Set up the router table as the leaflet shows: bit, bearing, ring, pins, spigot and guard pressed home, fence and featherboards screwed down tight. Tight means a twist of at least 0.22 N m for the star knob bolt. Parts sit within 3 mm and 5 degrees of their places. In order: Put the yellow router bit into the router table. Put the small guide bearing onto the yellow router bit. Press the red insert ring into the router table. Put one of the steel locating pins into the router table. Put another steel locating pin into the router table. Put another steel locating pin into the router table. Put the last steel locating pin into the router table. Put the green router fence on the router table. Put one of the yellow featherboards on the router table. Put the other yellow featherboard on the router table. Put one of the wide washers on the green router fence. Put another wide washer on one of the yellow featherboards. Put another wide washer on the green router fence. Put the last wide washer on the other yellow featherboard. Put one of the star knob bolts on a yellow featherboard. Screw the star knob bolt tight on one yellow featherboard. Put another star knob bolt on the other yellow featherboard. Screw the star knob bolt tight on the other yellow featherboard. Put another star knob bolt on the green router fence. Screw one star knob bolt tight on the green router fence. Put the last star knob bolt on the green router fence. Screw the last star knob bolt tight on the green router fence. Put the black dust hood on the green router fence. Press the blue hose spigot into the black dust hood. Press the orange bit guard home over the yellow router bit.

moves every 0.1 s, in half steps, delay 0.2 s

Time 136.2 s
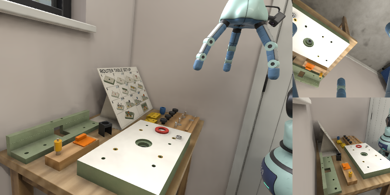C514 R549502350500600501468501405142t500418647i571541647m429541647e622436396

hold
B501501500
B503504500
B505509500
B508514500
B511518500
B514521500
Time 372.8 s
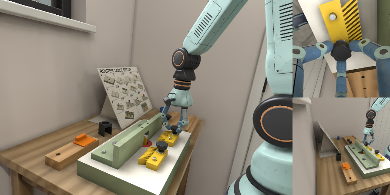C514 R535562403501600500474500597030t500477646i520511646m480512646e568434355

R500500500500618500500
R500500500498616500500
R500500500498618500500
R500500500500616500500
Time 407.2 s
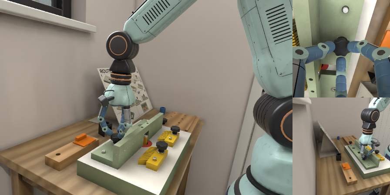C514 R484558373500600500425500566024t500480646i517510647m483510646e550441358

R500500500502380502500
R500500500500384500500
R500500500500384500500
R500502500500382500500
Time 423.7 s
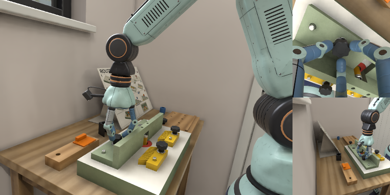C514 R484560374500600500534500594035t500474647i521514648m477513647e549441358

R500500500500422500500t500501500
R500500500500420500500m501500500
R500500500500426500500
R500506500500456500500
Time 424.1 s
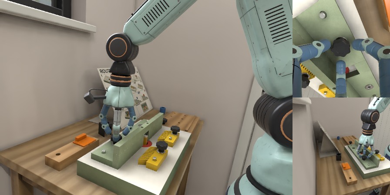C514 R484559374500600500481500598041t500472646i524514647m475514646e549441358

R500512500500486500500
R500512500
R500510500
hold
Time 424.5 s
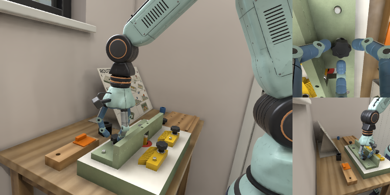C514 R484561374500600500449500586040t500472646i524514647m476514647e548441358

hold
hold
Rt500511500i490494500m510495500
Rt500506498i492495497m508496497
Rt500503500i496498500m503498500
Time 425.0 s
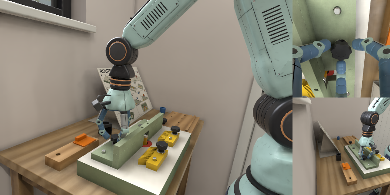C514 R484562374500600500449500586040t500472646i524514647m476514647e548442358

Rt500507497i491495496m508495496
Rt500517493i479488489m520488489
Rt500526487i469482479m531482480
R500500500500512500500t500527486i467481477m532482478
R500500500500534500500
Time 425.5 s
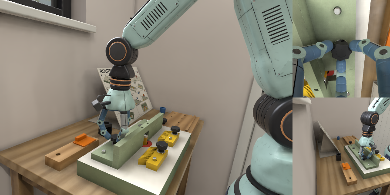C514 R484562374500600500449500586031t500477646i520512647m480511646e548442358

R500498500500552500500i467483478m531482479
R498498500500556500500m530481479
R498500500500556500500m529480479
R498498500500558500500
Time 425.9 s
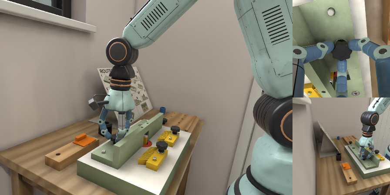C514 R484562373500600500469500595029t500478646i521509646m482512646e548442358

R498498500500558500500i465486478m528479479
R498498500500556500500
R498498502500544500500
R498498502500522500500i464487477m526477480
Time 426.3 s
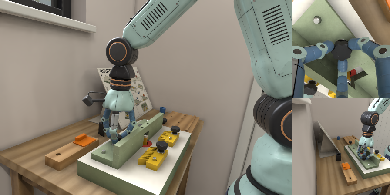C514 R484562373500600500511500599029t500478646i522508646m483513646e547442358

hold
R500500500500496500500i463488477m524476480
R500500500500496500500
hold
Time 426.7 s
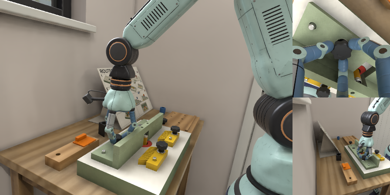C514 R485562373500600500530500595029t500477646i522509646m484513646e548442358

hold
hold
R498500500500494500500t500515493i478491490m515487491
R498500500500484500500t500501500i498499500m502498500
R500498500500466500500t500498500i502501500m499501500
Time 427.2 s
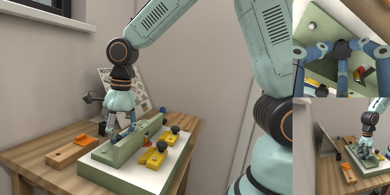C514 R485562373500600500528500596029t500478646i522509646m484513646e548442358

R500492500500452500500t500496500i503502500m497502500
R500476502500466500500t500493499i505503499m494504499
R505456508500486500500t500493500i504504500m492503500
R521448532500490500500t500496500i502503500
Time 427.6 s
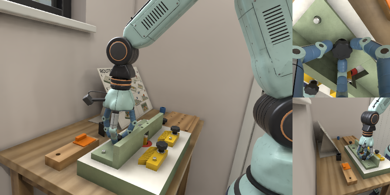C514 R485561373500600500504500600034t500475646i524511647m481514647e548441358

R535448559500482500500i500502500m496500501
R547464581500474498500m499499500
R553484590502468498500
R556496594502464500500
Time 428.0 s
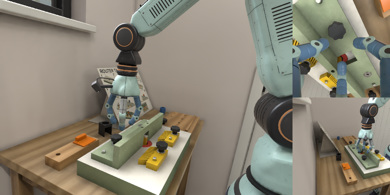C514 R489551380500600500491500600046t500469646i527515647m474516647e556438358

R556500594502460500500
R556502594502456500500
R554504594502454498500
R554504594502456498500
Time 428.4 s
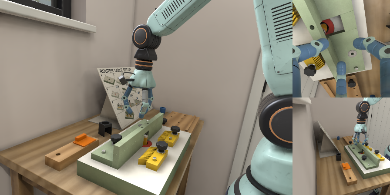C514 R501549400499600499464500593046t500469646i527515647m473516646e560437360

R556504594502456500500
R555504592502456500500
R558506594502456498500
R554514594504462498500
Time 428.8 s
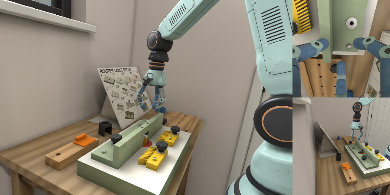C514 R513549421499600499435500576046t500469646i527515647m473516646e559438365

R551528590504466500500
R542546573502472500500
R530558554502478498500
R516552529
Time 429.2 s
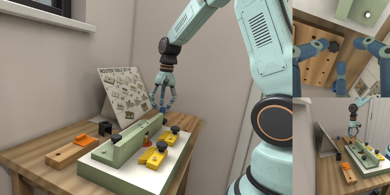C514 R526553443499600500414500551046t500469646i527515647m473516646e557443379

R507538509
R502520502502500500500
hold
hold
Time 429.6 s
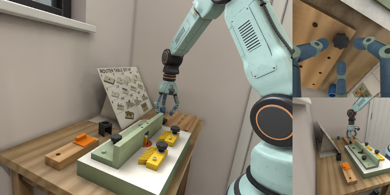C514 R530563448500600500411500545046t500469646i527515647m473516646e555446385

hold
R500520500
R500538500
R498540500
R500534500
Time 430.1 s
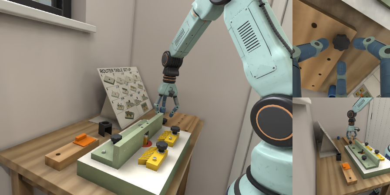C514 R530565448500600500411500545046t500469646i527515647m473516646e554447386

R500518500
hold
R500500500
hold
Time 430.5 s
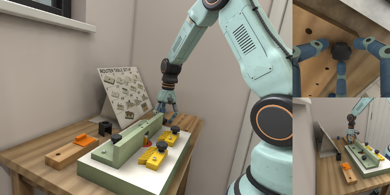C514 R529572448500600500411500545046t500469646i527515647m473516646e553450389

Rt500504500i495498500m504498500
hold
Rt500504500i495498500m504498500
Rt500504500i495497500m504497500
Rt500504500i495497500m504497500
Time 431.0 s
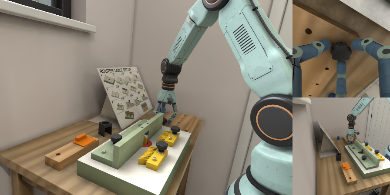C514 R529572448500600500411500545039t500472646i523513647m476514646e553450389

Rt500504500i495497500m504497500
Rt500501500i497498499m502499499
Rt500506497i491495495m509495496
Rt500511496i485491492m515492493
Rt500513495i484491491m516491492
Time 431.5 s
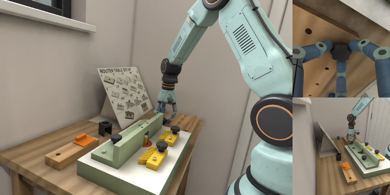C514 R529572448500600500411500545033t500475647i520512648m479512647e553450389

R500498500
R500482500t500512495
R500464498500498500500
R495450490500492500500
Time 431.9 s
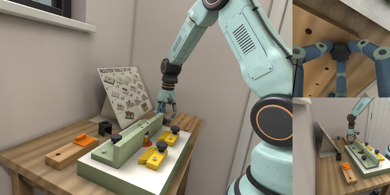C514 R529572448500600500411500545030t500476646i519511646m480512646e553450389

R484442481500482500500
R467442459500454500500
R453450438498426500500
R448460430498412500500
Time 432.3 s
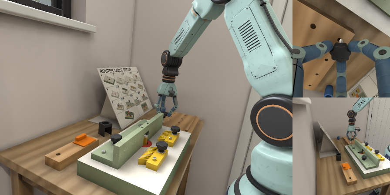C514 R528562446500600501408500538030t500476646i519511646m480512646e555445383

R448468432500406500500
R448474432500406500500
R446478430500408500500
R446482430498418500500
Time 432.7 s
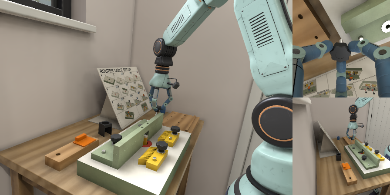C514 R517552432500600500403500477030t500476646i519511646m480512646e557441372

R451488436498432500500
R464502455500456500500
R482514475498482500500
R493512491498496502500
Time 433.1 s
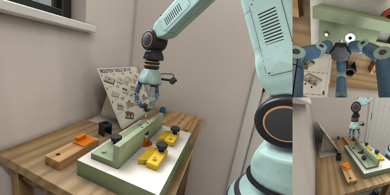C514 R506548417500600500435500424030t500476646i519511646m480512646e557439365

R498504498
hold
Ri486492493m515490492
R500502500
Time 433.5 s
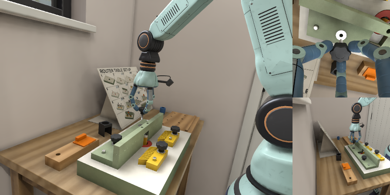C514 R503550414500600500442500419030t500476646i519511646m480512646e556439365

R500516500
R502528500
R500528502
R500520500
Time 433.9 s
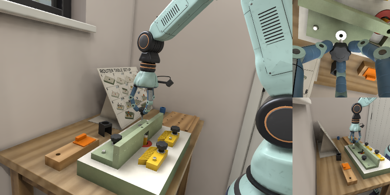C514 R503552414500600500441500419030t500476646i519511646m480511646e556440366

R500514500
R500508500
R500506500
R500506500
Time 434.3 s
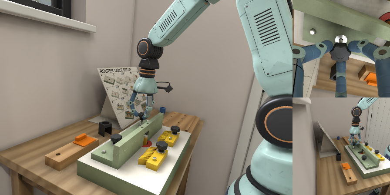C514 R503557414500600500441500419030t500476646i519511646m480511646e554441367

hold
hold
R502500500
hold
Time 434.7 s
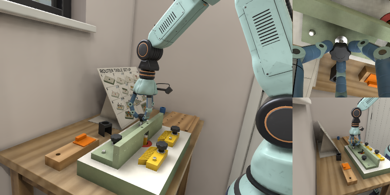C514 R503558414500600500441500419030t500476646i519511646m480511646e553441368

R500500500t500513494i486491493
R500506500
R500514500t500514494i485491493m516490492
R498516498
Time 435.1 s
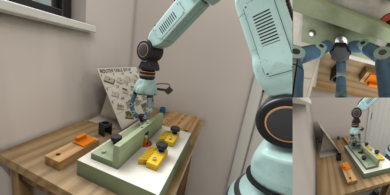C514 R503558414500600500441500419030t500476646i519511646m480511646e553441368

R498516498
R500512500
R500508500500506498500
R500504500500544498500
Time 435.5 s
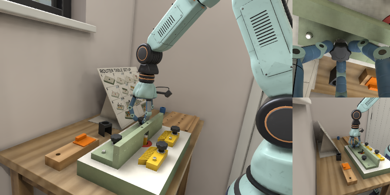C514 R503562414500600500441500419030t500476646i519511646m480512646e552442369

R500504500500584500500
R500504500500602500500
R502504500498598500500
R502504500498562500500
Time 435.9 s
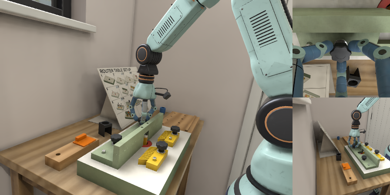C514 R503562414500600500413500450030t500476646i519510646m480512646e551442369

R502504500500524500500m515488491
hold
hold
R500500500
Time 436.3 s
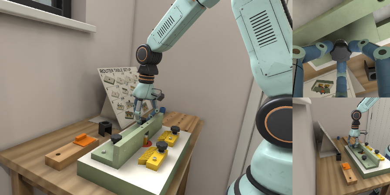C514 R503562414500600500401500486030t500477646i519511646m480512646e551442369

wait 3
R500500500
hold
Ri484492492m515488492
hold
Rt500512495i484492493
R500502500t500506498i492496497m507494497
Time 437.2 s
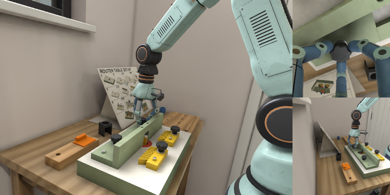C514 R503562414500600500401500485030t500476646i519511646m480512646e551442369

R502504500t500499500i501500500m500501500
Rt500498500i502501500m499501500
hold
R500498500500490500500
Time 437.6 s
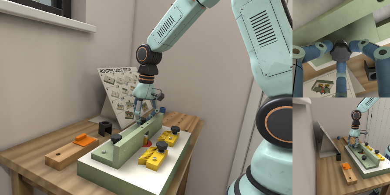C514 R503562414500600500401500485032t500475646i520512647m479513646e551442369

R500488502500476500500
R500482502500462500500
R500482502500452500500
R500486500500460500500t500501500i499499500
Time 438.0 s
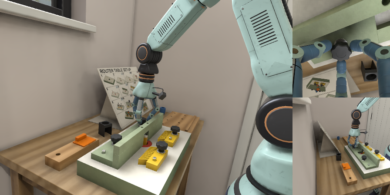C514 R503560414500600500404500473035t500474646i521513647m478513646e552442369

Ri502500500
R500498500500496500500t500500501i502501500m499500500
Rt500499501
Rt500500501i499500500m500500501
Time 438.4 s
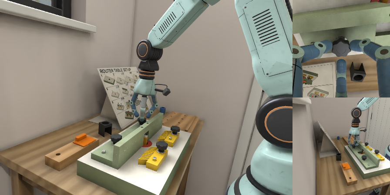C514 R503558414500600500412500453034t500475646i522512647m478513646e553441368

R500500500500482500500t500505500i496498500m503498501
R500500500500452500500t500505500
R500500500500434500500t500502499i498499499m502499499
R500500500500430500500t500505498i493496497m507496497
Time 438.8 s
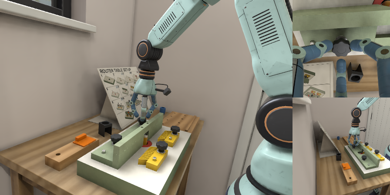C514 R503558414500600500418500443032t500477647i521512647m479512647e553441368

R500502500502430500500t500501500i499500500m501499500
R500502500502428500500t500505499i495497498m506497498
R500506500500462500500t500504499i495497499m506497498
R500510500500518500500t500498501i502500501m499501501
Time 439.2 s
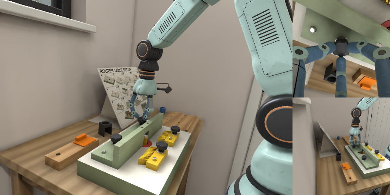C514 R503558414500600500459500409023t500480646i517510645m483510646e553441368

R500510502500566500500i502501502
R502510500498596500500t500495502
R502510500498612500500t500494502m498501501
R502510500498616498500m498501501
